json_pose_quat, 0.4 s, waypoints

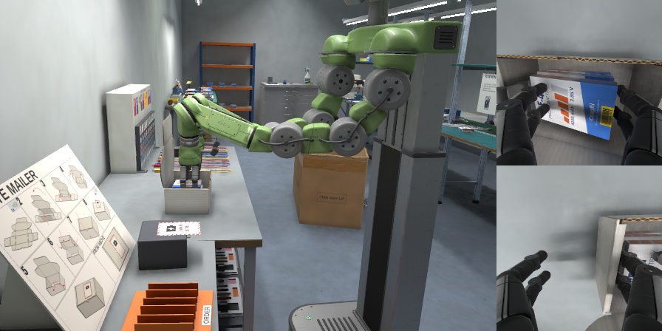R 607 -188 56, 7 -2 -100, 10 99 -1, 96, tips 18 -56 147, 18 56 147, -18 56 147, -18 -56 147. L 617 -30 67, -2 -21 -98, 10 97 -21, 103, tips 19 62 146, 18 -57 147, -18 -57 147, -18 58 147. Base. Camera 639 1260 478, -16 -95 -26, -99 16 3
{"right": {"position": [0.607, -0.188, 0.056], "rotation": [0.036, 0.050, 0.998, -0.008], "gripper": 0.096, "thumb": [0.018, -0.056, 0.147], "index": [0.018, 0.056, 0.147], "middle": [-0.018, 0.056, 0.147], "ring": [-0.018, -0.056, 0.147]}, "left": {"position": [0.617, -0.030, 0.067], "rotation": [0.004, -0.049, -0.993, 0.108], "gripper": 0.103, "thumb": [0.019, 0.062, 0.146], "index": [0.018, -0.057, 0.147], "middle": [-0.018, -0.057, 0.147], "ring": [-0.018, 0.058, 0.147]}, "base": [0.000, 0.000, 0.000]}

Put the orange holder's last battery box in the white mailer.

{"right": {"position": [0.607, -0.187, 0.056], "index": [0.018, 0.057, 0.147]}, "left": {"position": [0.617, -0.025, 0.084], "rotation": [0.005, -0.050, -0.993, 0.105], "gripper": 0.100, "thumb": [0.019, 0.059, 0.147], "middle": [-0.018, -0.058, 0.147], "ring": [-0.018, 0.059, 0.146]}}
